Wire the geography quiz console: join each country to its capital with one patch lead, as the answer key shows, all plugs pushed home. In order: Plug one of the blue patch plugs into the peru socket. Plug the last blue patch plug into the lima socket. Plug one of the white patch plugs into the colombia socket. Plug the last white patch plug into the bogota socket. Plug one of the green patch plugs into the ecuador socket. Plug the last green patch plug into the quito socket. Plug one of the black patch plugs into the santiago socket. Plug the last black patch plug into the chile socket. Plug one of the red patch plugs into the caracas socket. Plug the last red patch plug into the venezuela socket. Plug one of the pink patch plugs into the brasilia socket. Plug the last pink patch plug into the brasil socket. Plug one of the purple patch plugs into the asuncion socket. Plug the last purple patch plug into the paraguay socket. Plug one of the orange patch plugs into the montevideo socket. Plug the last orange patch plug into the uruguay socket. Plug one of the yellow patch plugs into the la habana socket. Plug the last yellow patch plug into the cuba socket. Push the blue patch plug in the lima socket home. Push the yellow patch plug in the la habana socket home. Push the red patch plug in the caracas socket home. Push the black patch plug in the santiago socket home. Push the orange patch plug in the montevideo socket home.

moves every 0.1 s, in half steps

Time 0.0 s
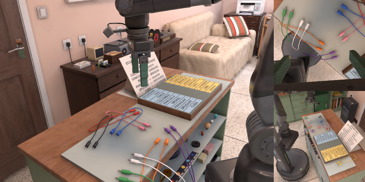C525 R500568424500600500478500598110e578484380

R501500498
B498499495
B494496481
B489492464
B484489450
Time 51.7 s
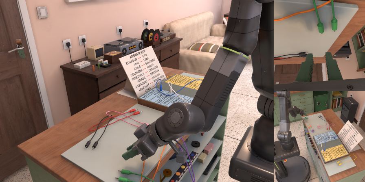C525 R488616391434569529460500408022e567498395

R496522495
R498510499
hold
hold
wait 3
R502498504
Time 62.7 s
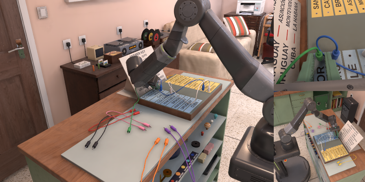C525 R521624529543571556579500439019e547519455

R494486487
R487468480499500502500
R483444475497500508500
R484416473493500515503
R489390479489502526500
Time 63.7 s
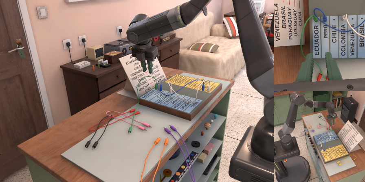C525 R509593503509597523584505446022e570498439

R455510373437470522500
R455510373436468526500
R456510374437468529500
R459520377439470530500
R461536386441474527500
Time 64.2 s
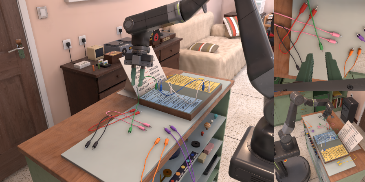C525 R496596469486593465596504472022e569498439

R468558404447480517500
R476580429458488507500
R484586450469492500500
R492578464477494495500
R497560475484496495500
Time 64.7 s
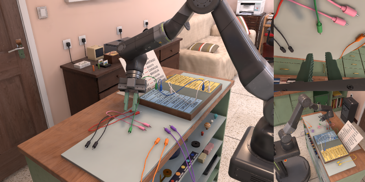C525 R488615450486573434598502482022e553510447

R498538485490498496500
R500518493
R502506497
hold
R503500499
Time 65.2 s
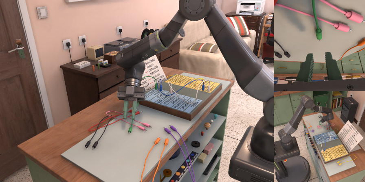C525 R488621448488571430599500483022e550514449

hold
hold
R503510499
R503524499
R502540497
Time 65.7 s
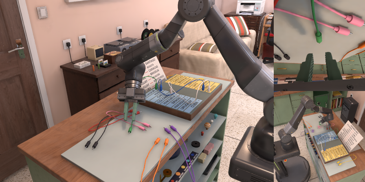C525 R488624448488571430599500483022e548515449

R504548498
R504542498
R504530498500500500478
R504514498
hold
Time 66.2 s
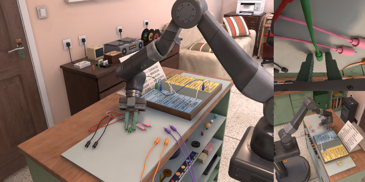C525 R488633448488571430599500483012e544520451

hold
hold
R500492500
R502480501
R503464502502494508500
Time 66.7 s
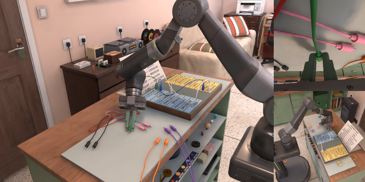C525 R488632448488571430599500483012e545519451

R506448506504484519500
R510436514509470534500
R513430520512458545500
R514430523513454551500
R514434523517452553500
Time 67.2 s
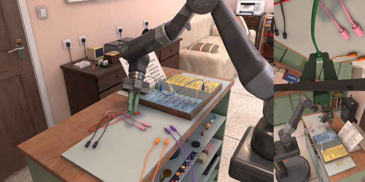C525 R491613453484573433590538520012e555509448

R517436525518452554500
R523436531519452552500
R543444548519454549500
R563454565520458548500
R581468579518464542500
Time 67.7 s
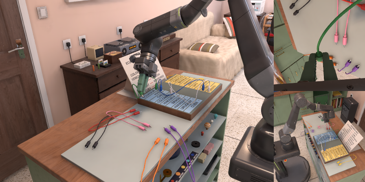C525 R501599464476575438551564558012e570500447

R591478585515472536500
R592484586515476533500
R592484586518476532500
R592484586520476532500
R592486586522478533500
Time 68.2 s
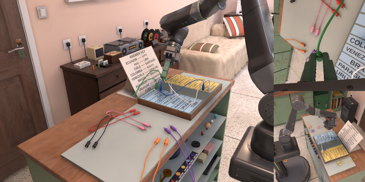C525 R529593491464575445509562578012e585496454

R592488586525476532500
R591490588528474531500
R588496586527466533500
R586508582527458533500
R577520574525450535500
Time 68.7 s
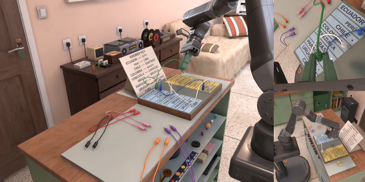C525 R551593513457575450470540587012e595498464

R567526566524446536500
R562532563523446538500
R558540558522448537500
R546560543517458529500
R529576525511474521500
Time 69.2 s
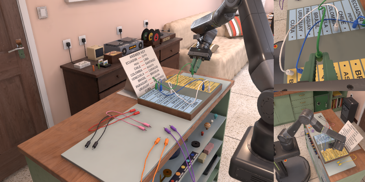C525 R569606530457571444423503563012e599510484

R513570510505488510500
R504554500503496502500
R499536497
R499522497
hold
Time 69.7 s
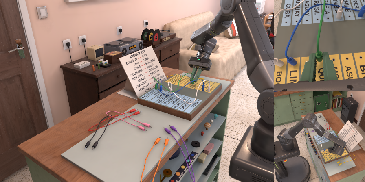C525 R570618531457571444421500561012e598517491

R502502497
hold
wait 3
R499498497
R498496496
hold
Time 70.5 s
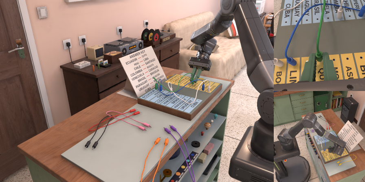C525 R570618531457571444421500561012e598517491

R500498496
hold
hold
R501502498
R498506499499500502500
R498508499
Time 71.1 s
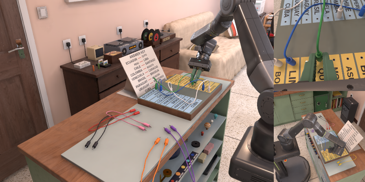C525 R569619531457570443421500561012e598518492

R499510497
R500510496
R500512496
R500516496
R500518496
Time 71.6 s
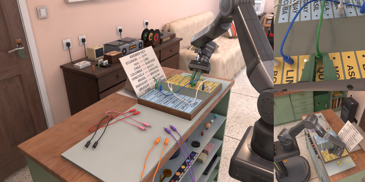C525 R569622531456570443421500561012e598519493

R499516494
R499516494
hold
hold
R500504496
R499500497
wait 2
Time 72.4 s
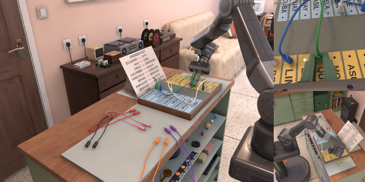C525 R569624531456570443421500561012e598520494

R499500497500500500510
R499500497500500500507
hold
hold
R502498497
hold
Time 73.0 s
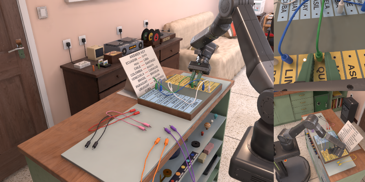C525 R570624531456570443421500561019e598520494

R503494502
R507488507
R514470516501504498500
R521446523501514494500
R519420519501530487503
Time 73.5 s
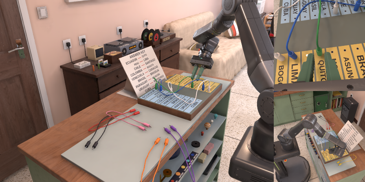C525 R573615536455572447426503567019e600518492

R511396509500550481500
R491392487493560477500
R468408464484562476500
R444440442474556474500
R424472422465546473500
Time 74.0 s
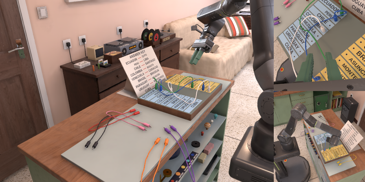C525 R565592527449577462474528593022e603500470

R411492412462538474500
R407500407463534472500
R409502408463530472500
R409504408466528472500
R408502410469528471500
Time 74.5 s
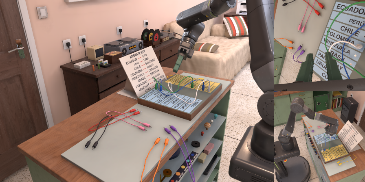C525 R541593505455576452510557581022e593496459

R407502407470528469500
R409502408472528469500
R408502410473528467500
R408502410476528466500
R408504410478528467500
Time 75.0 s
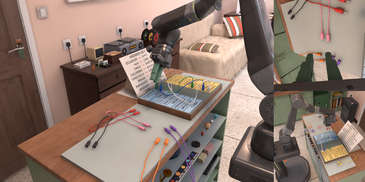C525 R512594477466575443553566554022e581496450

R408502410478528467500
R407502411480528468500
R407502411482530468500
R407502411482530468500
R407504411482532468500
